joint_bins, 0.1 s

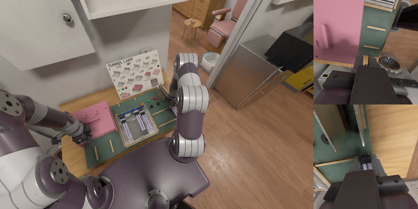R joints 28 41 35 89 -1 16 -26, 391 -363 44, -1 0 -100, -1 -100 0, 39. L joints 5 17 20 124 0 19 -95, 351 212 179, 0 0 -100, -100 1 0, 18. Torso joints 837. Base. Camera 5 -33 830, 48 -25 -84, -45 -89 0

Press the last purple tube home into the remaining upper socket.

128 128 128 128 128 128 128 105 128 128 128 128 128 128 128 50 128 128 128 128
